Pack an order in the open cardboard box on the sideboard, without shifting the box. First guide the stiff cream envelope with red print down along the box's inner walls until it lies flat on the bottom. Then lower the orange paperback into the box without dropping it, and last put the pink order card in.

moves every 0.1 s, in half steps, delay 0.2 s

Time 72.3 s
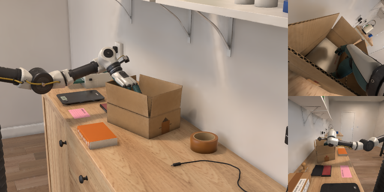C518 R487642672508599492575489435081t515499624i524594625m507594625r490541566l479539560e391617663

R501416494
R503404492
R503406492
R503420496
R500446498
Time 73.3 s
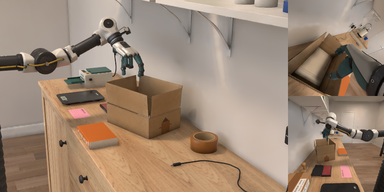C518 R489612670508599492575489435081t515499624i524594625m507594625r490541566l479539560e396597664

hold
hold
R496498501
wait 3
Rt500499500i500502500
Rt500491498i499511496m499506498r500500503l500499501
Rt500478494i498522491m499514496r498509529l500499515
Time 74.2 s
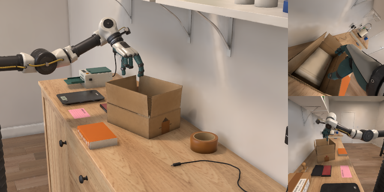C518 R488612670508599492575489435081t515499624i524595625m507594625r490541566l479539560e396597664

Rt501471487i498530484m498525490r495542548l497519540
Rt500474485i498522487m498525488r494576539l492561539
Rt500484487i499515490m498522487r498580511l488583510
Rm499512492r501548494l492564490
Rm500507496r503517493l499530483
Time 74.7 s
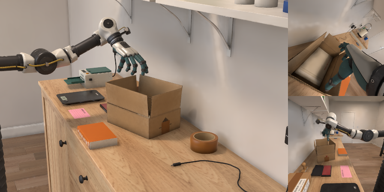C518 R488612670508599492575489435096t515468611i521625610m504621615r485594617l474574605e396597664

Rm500502498r502508495l502509492
R497498493504496501500t500505504i500494505m500495504r501499503l503498502
R499502482512488504500r500498503
R501504468515478505500t500504504i500494505
R501504456518472501500t500504504i500495504m500496504r500496503l501498502
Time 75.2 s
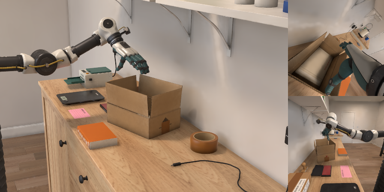C518 R489612668507600497578492438096t515467609i521626611m504626612r487625610l471619590e396600662

R499500445518470499500m500496504
R496494435515468494500t500503502m500497503
R490486427508466489500i500498501m500499500
R480482422502466486500t500503501i500497501m500498500
R474480421497468483500t500501501i500499500m500499500
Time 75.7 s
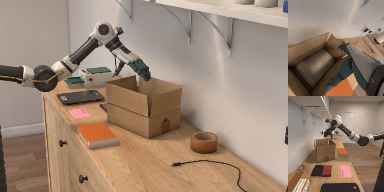C518 R489613655508599512591497459096t515471614i521621615m504621616r487621613l472617592e399612651

R466484420491470482500t500502501i500499501m500499501
R460494425486470486500t500499500i500502499m500501500
R453502429482470489500
R447516443481470495500
R444534458482470501500
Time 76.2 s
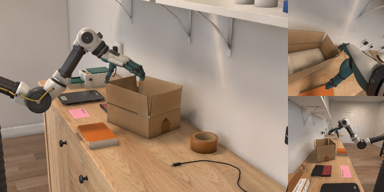C518 R481611633519598508598482490096t515473615i521620615m504621616r487621613l472617592e398627629

R443552475483470507500
R443566489486472514500
R445576501491472521500
R444584509494474525500
R447582514498476526500
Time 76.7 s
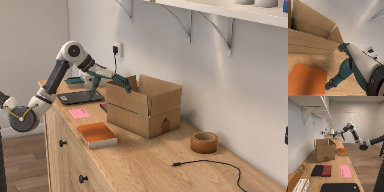C518 R466625624513599497597488520096t515473615i521620615m504621616r487621613l472617592e389639607

R453574517500480526500
R462556512501486520500
R474532510502492512500
R487512506501496506500
R493502503
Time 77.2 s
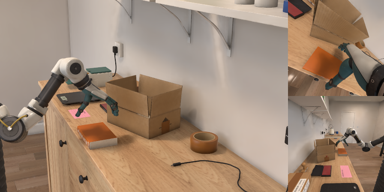C518 R453645628492600496592509538096t515473615i521621615m504621616r487621613l472617592e379647597

hold
R498496502500500500500
hold
R500504502
R500520500
R500532500
R500536500
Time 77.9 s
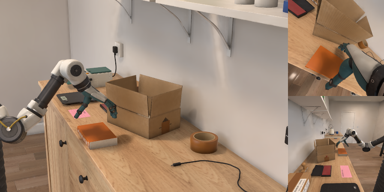C518 R453646628490599496591510539096t515473615i521621615m504621616r487621613l472617592e379647597

R500538502
R500536502
R498532502
R496532501
R498528502
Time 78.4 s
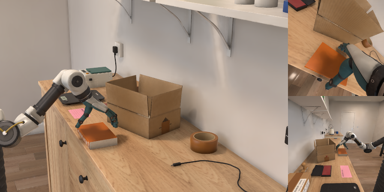C518 R453658628490599496591510539096t515473615i521621615m504621616r487621613l472617592e373652597

R498520502
R498510502
hold
hold
R498496500
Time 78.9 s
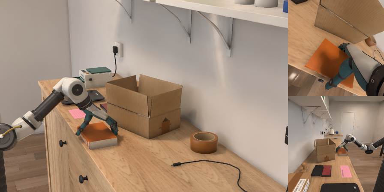C518 R453664628490599496591510539096t515473615i521621615m504621616r487621613l472617592e371654597

hold
Rt500505503i500496503m500495503r500495504l500495504
hold
Rt500505503i500496504m500495504r500495504l500495504
Ri500495503m500496503r500494504l500496504
Ri500494503m500496503r500493504l500494505
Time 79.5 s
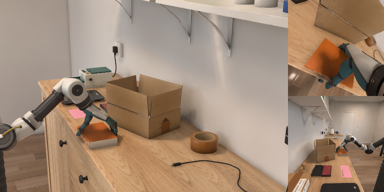C518 R453664628490599496591510539096t515476617i521618617m504618618r488618615l472613595e371654597

Rt500502500i500492504m500495503r500493503
Rt500503502i500495503m500495503r500493503l500496503
Rt500503502i500502499m500495503r500494502l500494504
Rt500499500m500495503
Rm500495502r500501500l500499501
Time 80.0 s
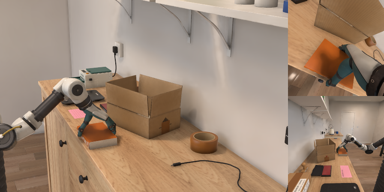C518 R453664628490599496591510539096t515480618i521611621m504611623r488609621l472607601e371654597

Rt500499499m500494501
Rm500494500
hold
Rt500509503i500497501m500500501r500498500l500499500
Rt500520506i500492503m500497501r500497501
Rt500530507i500487504m500493501r500496501
